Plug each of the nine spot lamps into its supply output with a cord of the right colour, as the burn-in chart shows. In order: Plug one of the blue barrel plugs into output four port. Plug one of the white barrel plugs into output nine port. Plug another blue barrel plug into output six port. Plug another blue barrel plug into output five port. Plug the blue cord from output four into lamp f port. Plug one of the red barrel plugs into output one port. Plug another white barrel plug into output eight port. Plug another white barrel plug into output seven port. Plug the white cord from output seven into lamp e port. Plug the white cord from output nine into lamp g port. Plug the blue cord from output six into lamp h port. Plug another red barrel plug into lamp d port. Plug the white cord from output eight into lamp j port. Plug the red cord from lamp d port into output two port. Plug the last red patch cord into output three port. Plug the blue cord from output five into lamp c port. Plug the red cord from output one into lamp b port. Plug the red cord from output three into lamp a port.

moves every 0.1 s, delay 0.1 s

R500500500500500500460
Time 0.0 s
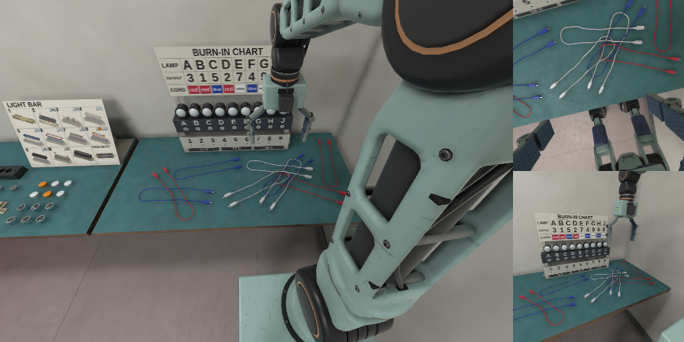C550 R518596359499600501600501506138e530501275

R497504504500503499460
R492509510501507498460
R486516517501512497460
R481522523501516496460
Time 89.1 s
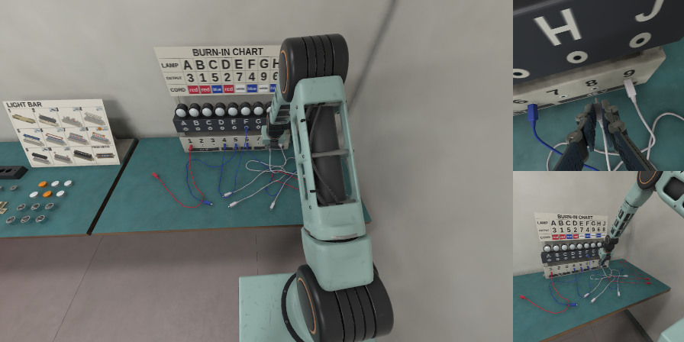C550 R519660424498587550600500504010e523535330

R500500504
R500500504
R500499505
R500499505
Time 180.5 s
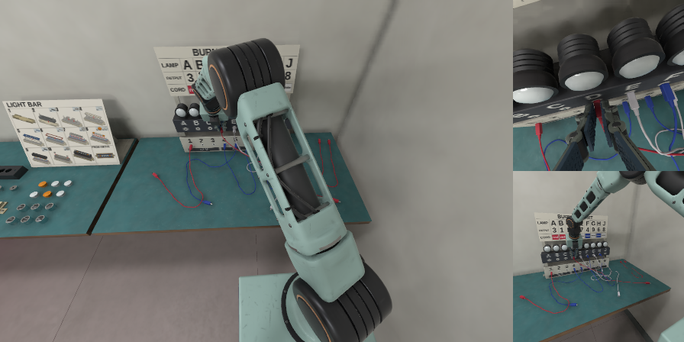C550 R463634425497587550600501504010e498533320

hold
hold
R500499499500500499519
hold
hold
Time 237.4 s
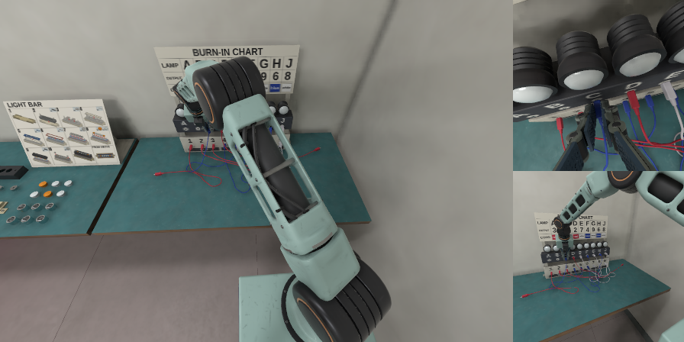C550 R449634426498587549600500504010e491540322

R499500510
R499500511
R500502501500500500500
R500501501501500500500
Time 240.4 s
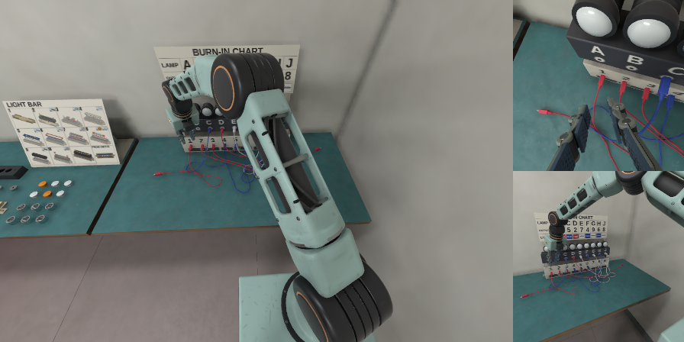C550 R425636407473592528576502565030e499542328

R465516485500471506500
R465516485501471507500
R466517486503472508500
R465517485504472509500
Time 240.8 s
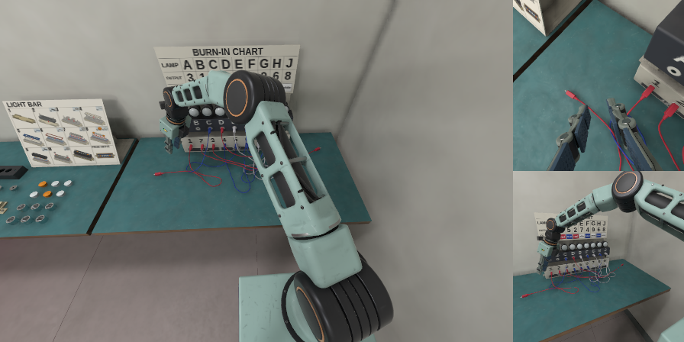C550 R410643401456589513541507591030e501555336

R466516486505474509500
R470518488505477509500
R475521489504481509500
R483525492503487507500
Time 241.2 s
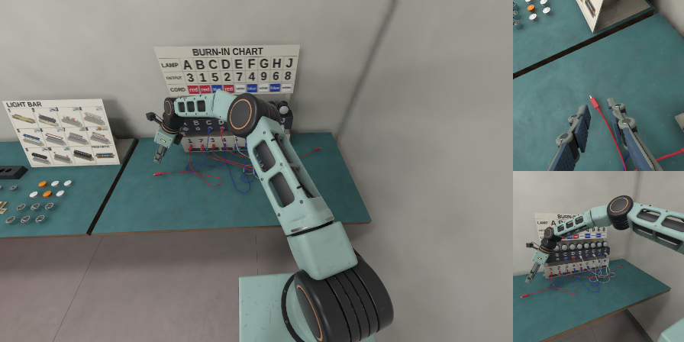C550 R397649396444583502508503600030e500567340

R489527495503492504500
R495523498
R499518499
R500510500500500501500
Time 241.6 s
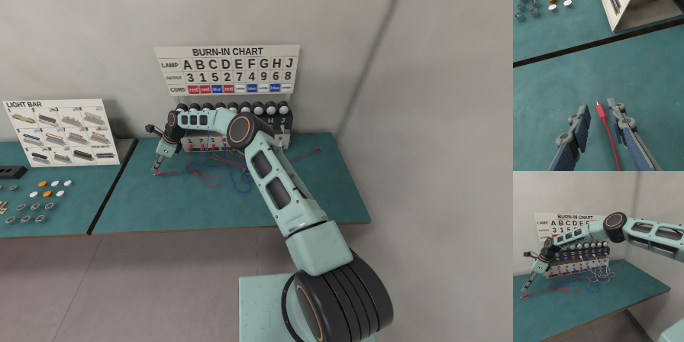C550 R392660393439579497494499600030e499578342

hold
hold
hold
hold
R500502500
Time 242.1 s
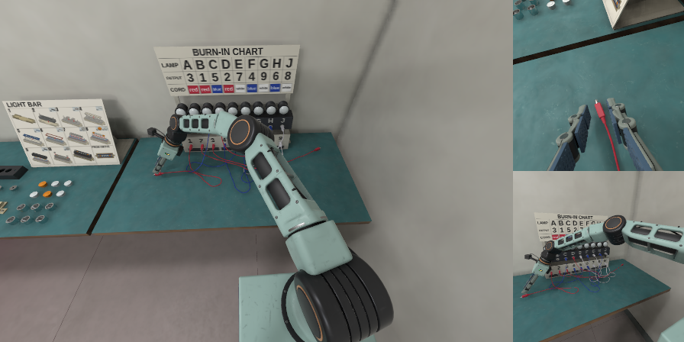C550 R392663393439579497494499600030e499580342

R499504500500499500500
R498505500500497500500
R498505500500495500500
R497505500500495499500
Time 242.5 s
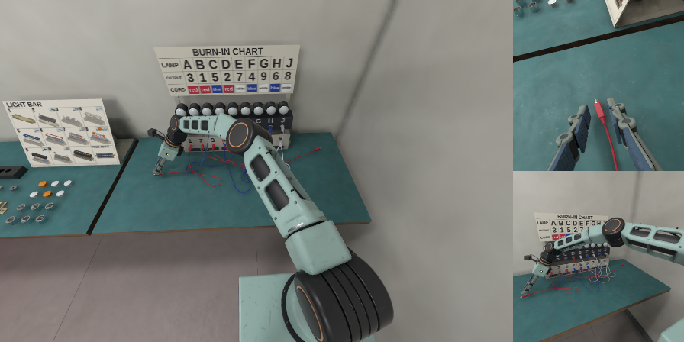C550 R391664393439579494490499599030e497584342

R497505499500495499500
R497505500500495500500
R498506500500495500500
R498505500500496500500
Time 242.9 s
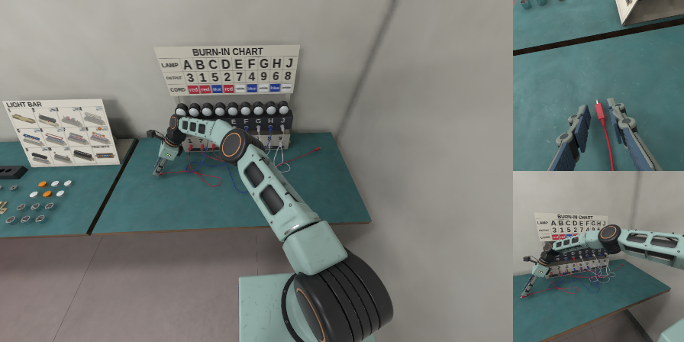C550 R390667393440579489482499598030e491591339

R498505499500497500500
R499505500
R499505500
R500505501
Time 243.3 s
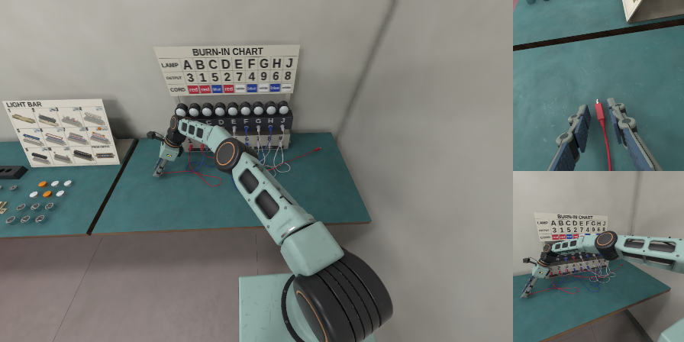C550 R390669393440579488479500598030e489595337

R501505501
R500504500
R500503500
R500503500
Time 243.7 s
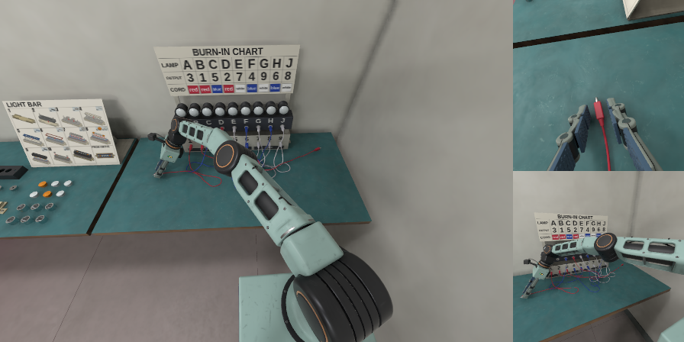C550 R390670393440579488479499598030e488596337

R500503500
R500504500
R500500500
hold
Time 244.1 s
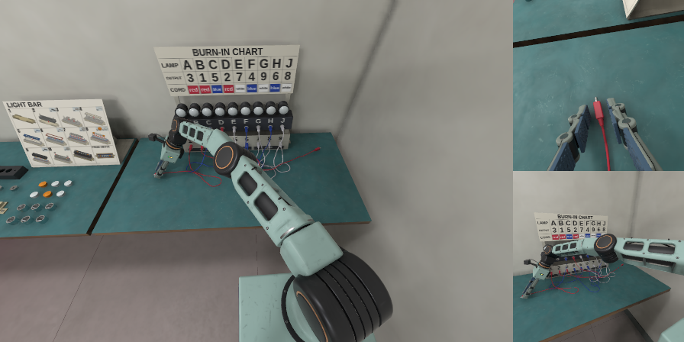C550 R390671393440579488479500598030e488597337

hold
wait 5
R500500500500500500480
hold
hold
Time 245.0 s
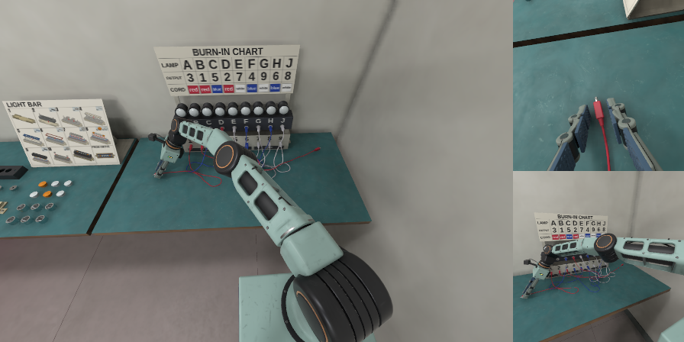C550 R390671393440579488479500598022e488597337

hold
hold
R500499500500500501497
hold
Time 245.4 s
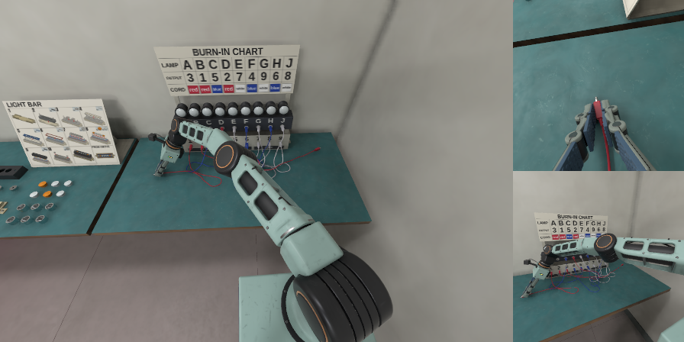C550 R390671393440579488479499598011e489596337

R500500500500500500500
hold
hold
hold
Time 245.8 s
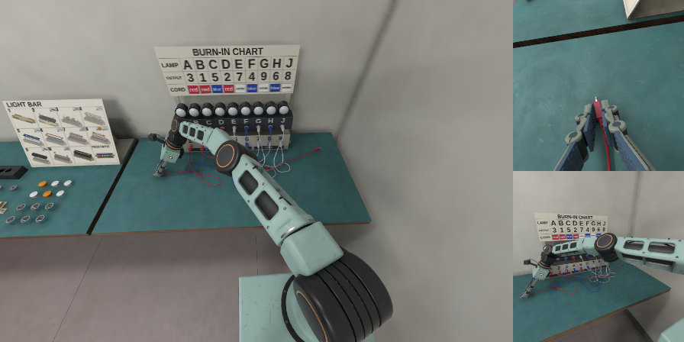C550 R390671393440579488479499598011e489596337

R500490500
R501479501500501500494
R505469502499505497494
R510466503498510495494
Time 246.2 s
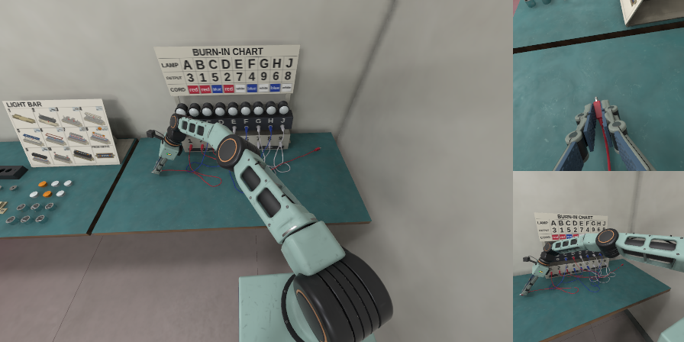C550 R390663393441580489483500598011e491588339

R516470505498517492500
R523477506497523490500
R525482506497526490500
R526484507498527491500
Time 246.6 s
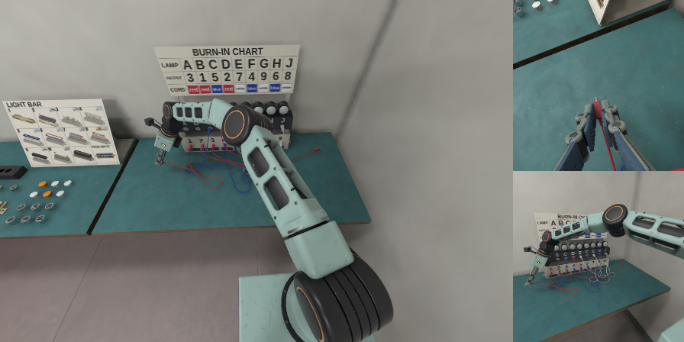C550 R399652396450587504515504599010e498566339

R526485507499528492500
R526485507500529493500
R526484508502529494500
R525484508503529496500
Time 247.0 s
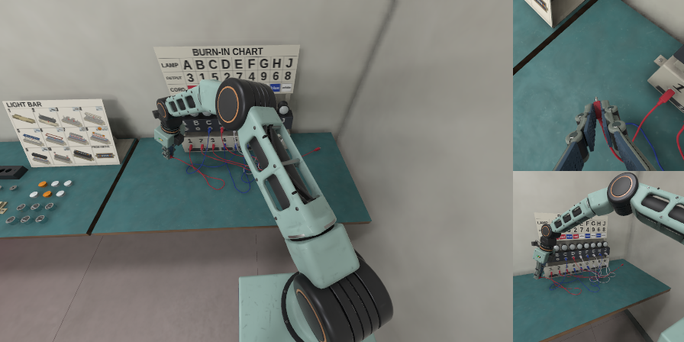C550 R411646399464591522555501584010e496548330

R525484507504529498500
R525484507504529499500
R526484507505529500500
R525485507506528501500
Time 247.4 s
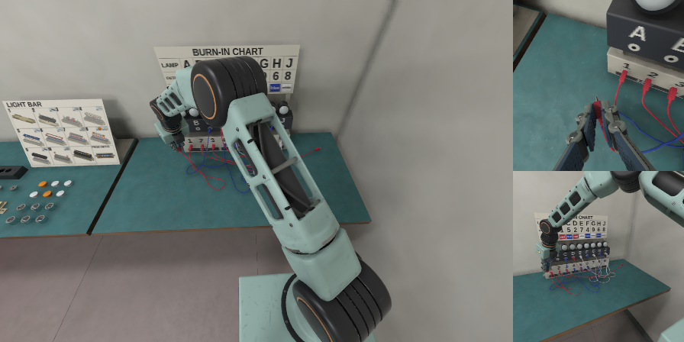C550 R422639402478589540585497553010e490536317

R524485507508527502500
R523485508509526503500
R520488510508523503500
R517492515508519504500
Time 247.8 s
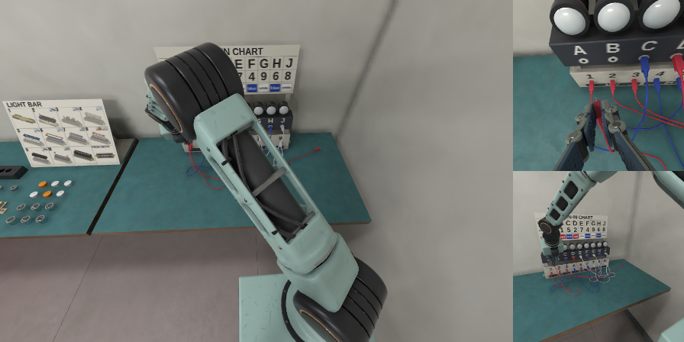C550 R432632406492583556598498518010e481532304

R512500521506513503500
R506506525503508502500
R502508522
R500506516501501500500
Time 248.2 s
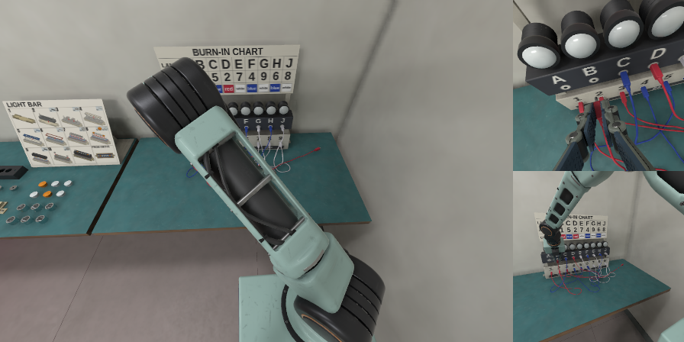C550 R435634415498580561600500504010e477537306

R500503508
R499501502
hold
hold
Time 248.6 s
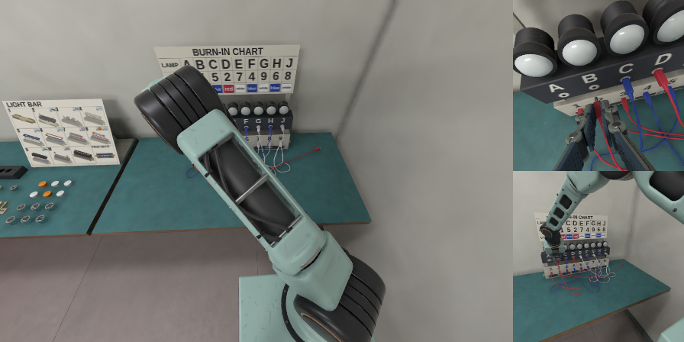C550 R435634417498579561600500504010e477539308

R500500500
R500500502
R500500504
R500500505
R500499505
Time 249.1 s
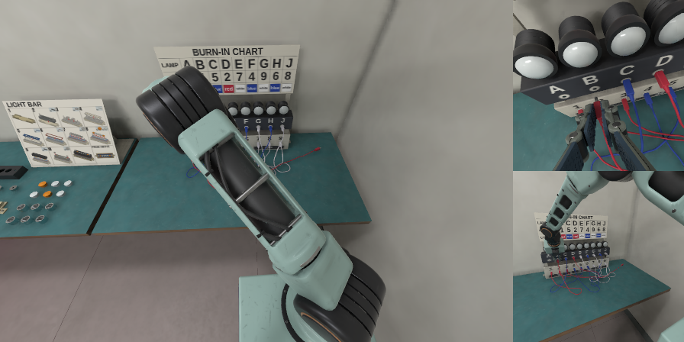C550 R435634418498579561600500504010e477540309

R500499505
R500500505
R500501505
R500500505
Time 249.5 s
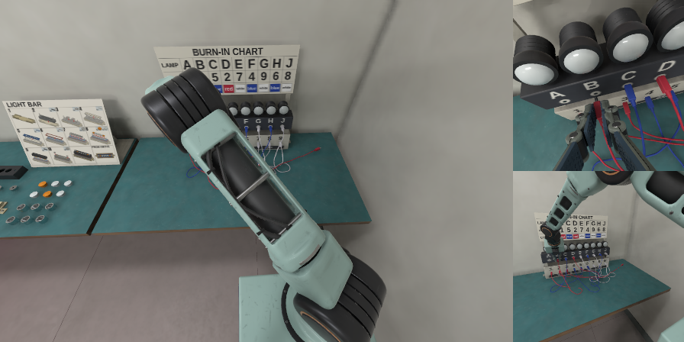C550 R435634420498579561600500504010e477541310

R500500505
R499500505
R499500505
R499499505
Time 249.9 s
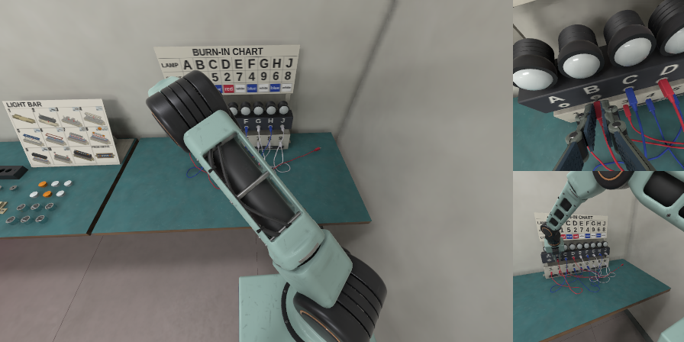C550 R435635422498579561600500503010e478543312

R499499506
R499499507
R499499508
R499499508
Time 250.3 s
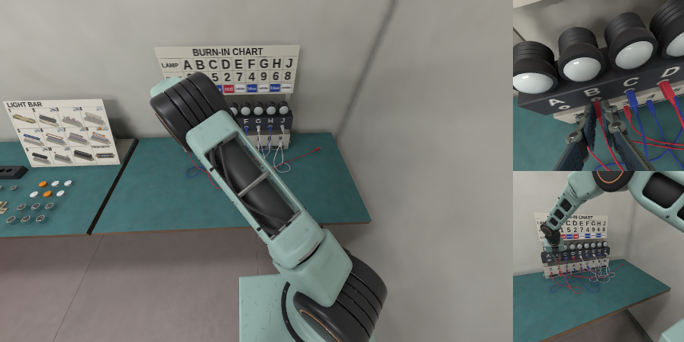C550 R435634424498580560600500503010e478543313

R499499509
R499499510
R499499511
R499499510
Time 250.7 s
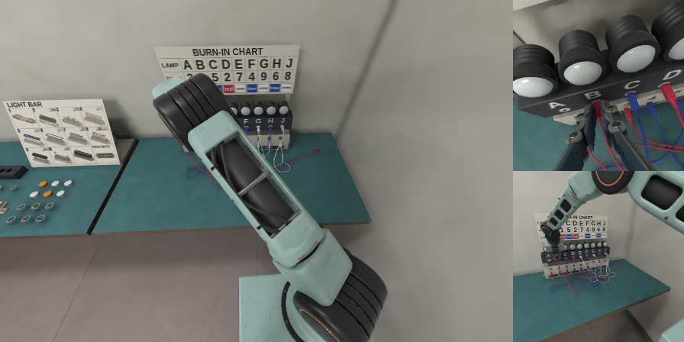C550 R435634425498580560600500503010e478544314

R499499511
R499499512
R499500501
R499500501502499501500
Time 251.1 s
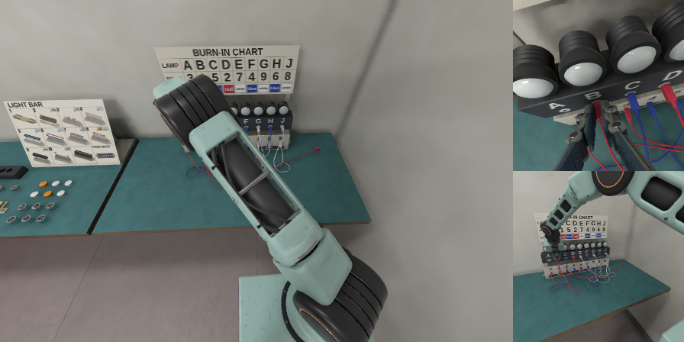C550 R435635425498580560600500503010e478544314

hold
R500500502500500500500
hold
hold
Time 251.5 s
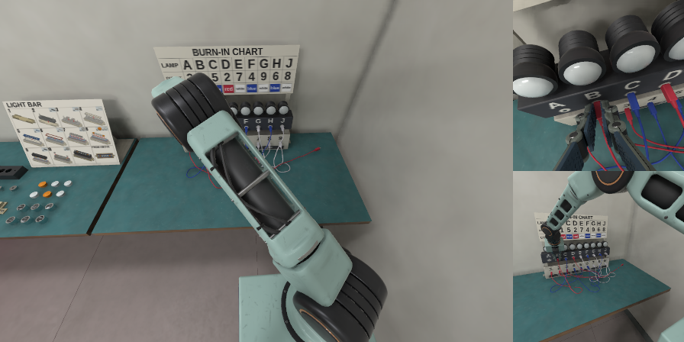C550 R435635424498579561600500503010e478544314

R500499501501499500500
R500498499
hold
R499498499
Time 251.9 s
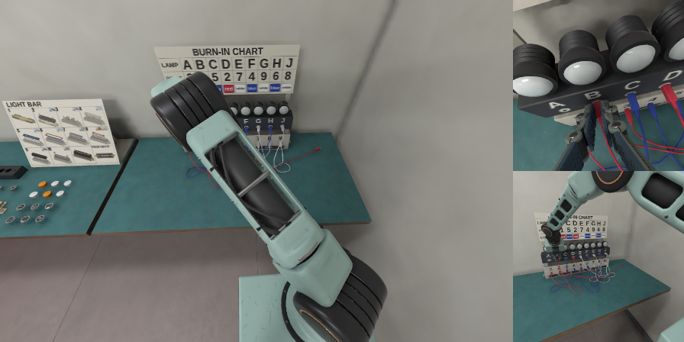C550 R435635424497579561600500504010e478543313

hold
hold
R499498499501500500519
hold
hold
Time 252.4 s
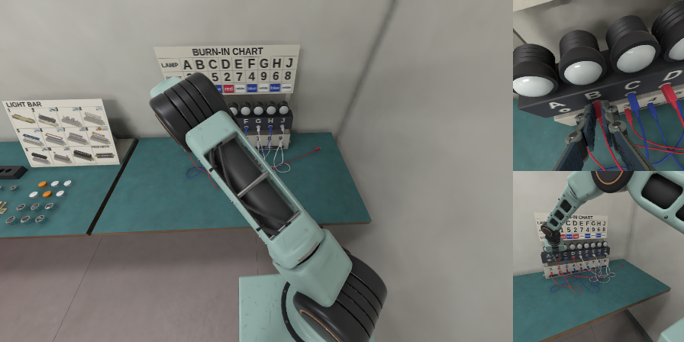C550 R435634424498579562600500504014e478543313

hold
R501502500
hold
R501497496
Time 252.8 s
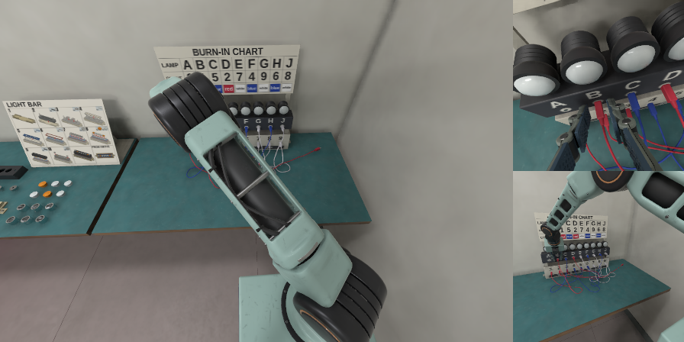C550 R435634424498578562600500504030e478543312

R501490490
R505484482
R514483475499501501500
R526488471498503501500
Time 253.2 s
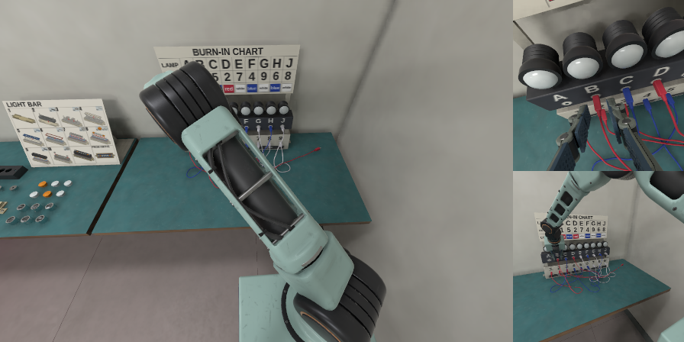C550 R438629417497579562600501504030e480535306

R540496471498504500500
R549503473498505500500
R554507476497507501500
R557508481496509501500
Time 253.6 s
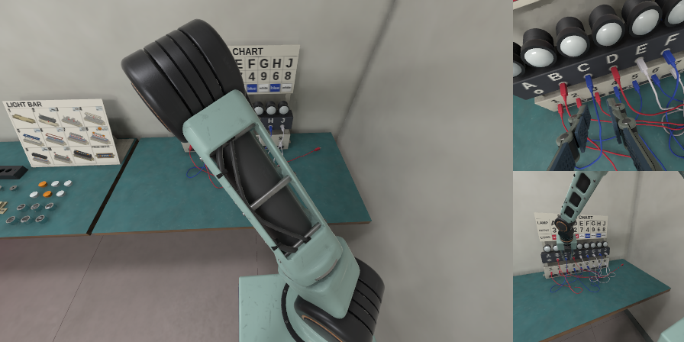C550 R457629405500580560600502496030e486523297

R559507488495512501500
R561506494495514501500
R561506499495516501500
R561505501495516501500
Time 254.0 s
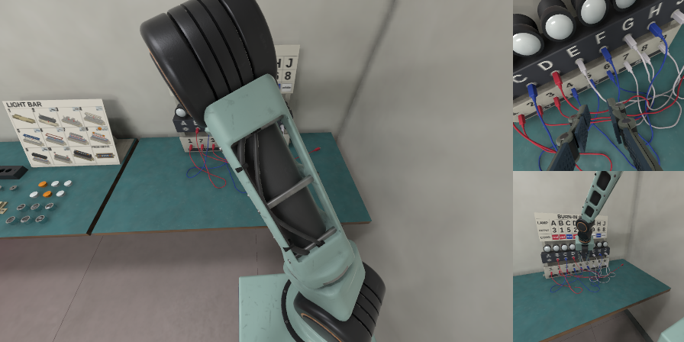C550 R483632402509584554597504477030e494519298

R561504502496517501500
R561504502497517501500
R560504503497517500500
R560504503497517499500
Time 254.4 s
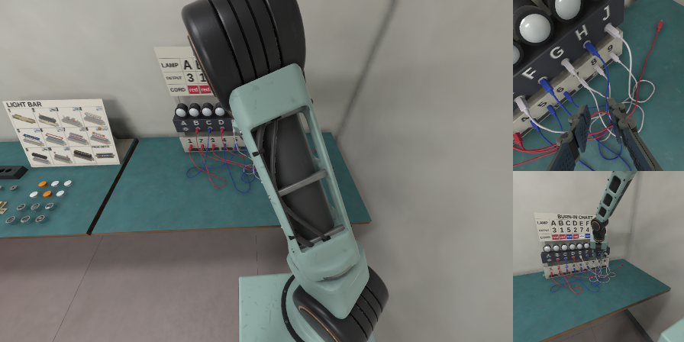C550 R510634402520587545588504453030e501518303

R560504502498517499500
R560504503499517499500
R560505504499517499500
R559507509499516499500
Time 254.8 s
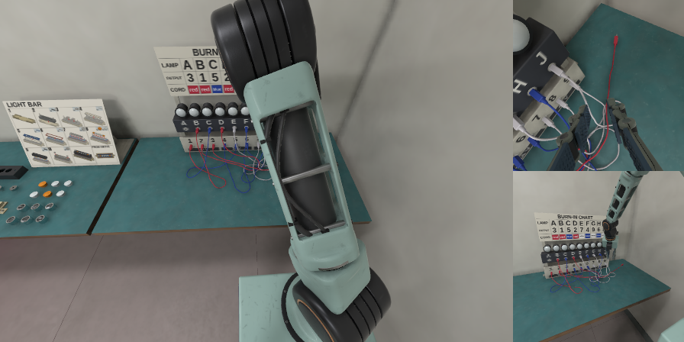C550 R536636403532588536573502432030e505521309

R557510516500514498500
R551514524500511498500
R546518533501508499500
R542520537501505499500
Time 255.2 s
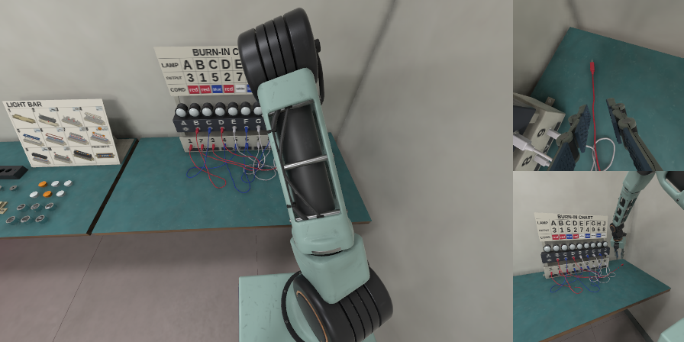C550 R558641413539587530561500420030e512530323

R539520538501504499500
R532521535501503499500
R527523530501502499500
R519525522502501499500
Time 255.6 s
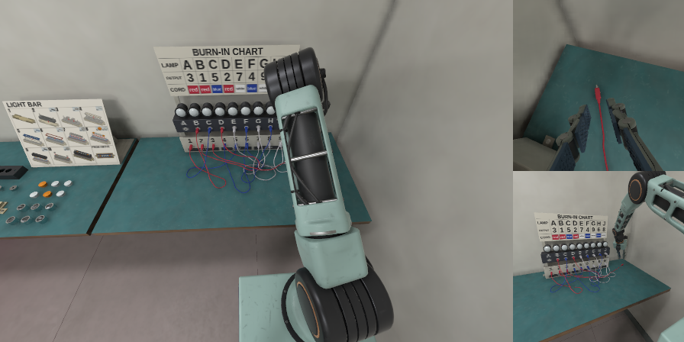C550 R573651428541587527556499417030e521546337

R511525513502501500500
R505523507
R502519504
R500512501
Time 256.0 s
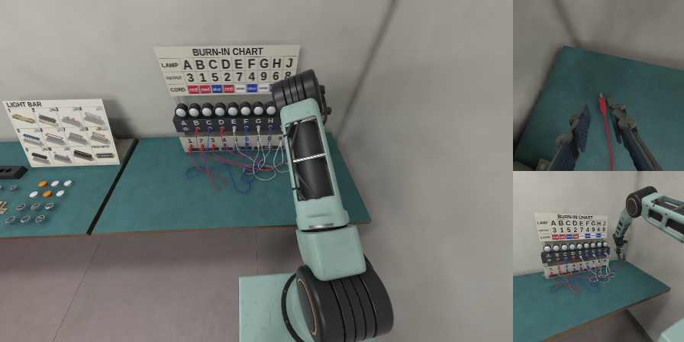C550 R577661432542587528555500416030e523555342

R499505500
hold
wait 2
R500501500
R501503500500501500500
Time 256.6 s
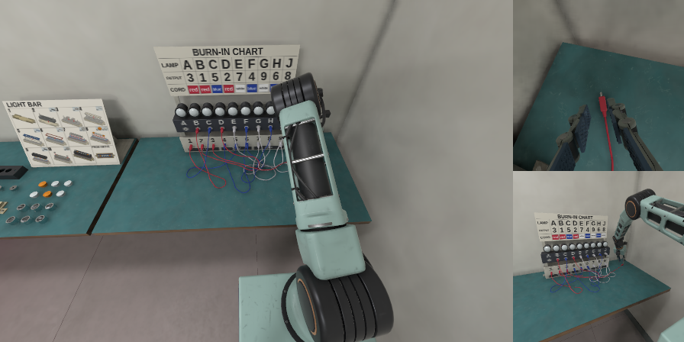C550 R577662432542586528555501417030e523555342

R502505500
R503505501500502500500
R503504501500502500500
R503504501500502500500
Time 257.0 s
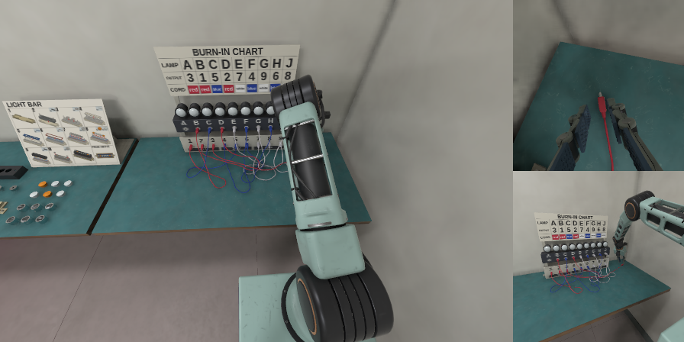C550 R578664432542586527553501415030e523558343

R504505500500502500500
R504505500500503500500
R504504501
R503504501500502500500
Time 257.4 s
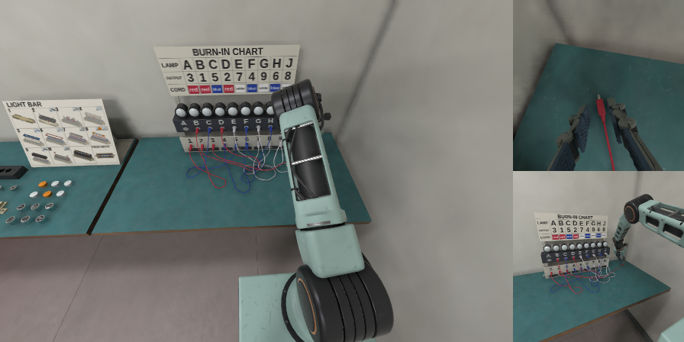C550 R579666432543587525550500413030e524560344

R502505500
R501506500
R501505500
R500505500
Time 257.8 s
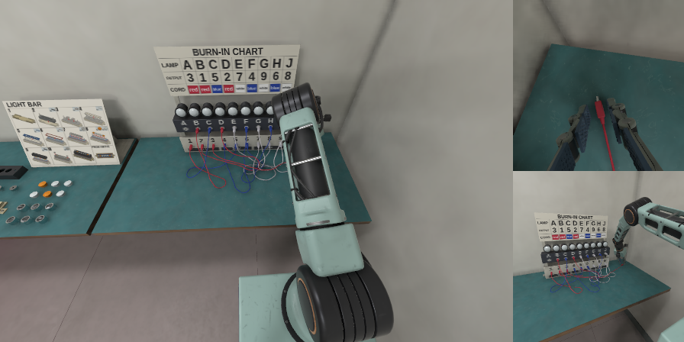C550 R580668432544587525549500413030e524562345

R499505500
R499505500
R500504500
R500503500
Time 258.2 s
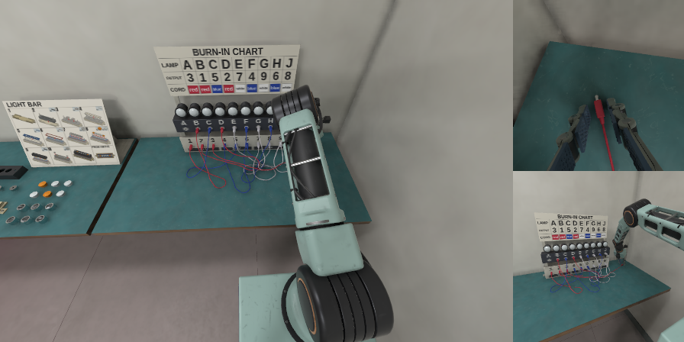C550 R580670432544587525549500413030e524564345

R500503500
R500503500
R500504500
R500500500
